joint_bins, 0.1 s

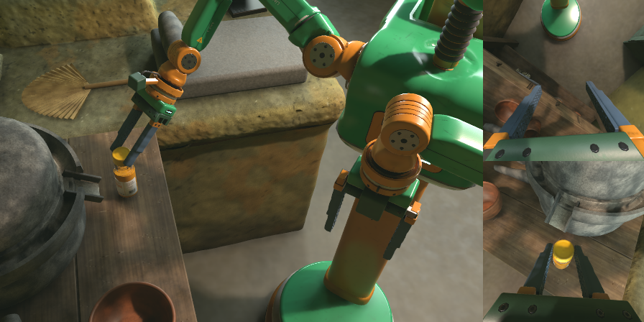R joints 34 123 -85 112 -52 -4 -20, 290 -490 120, 66 -22 -72, -33 -94 0, 38. L joints 114 6 -83 81 -67 103 -101, 330 -4 267, 0 0 -100, 0 100 0, 80. Torso joints 773. Camera 779 18 881, -59 -29 -75, -50 87 5

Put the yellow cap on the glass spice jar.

127 128 128 128 128 127 128 92 128 128 128 128 128 128 128 255 128
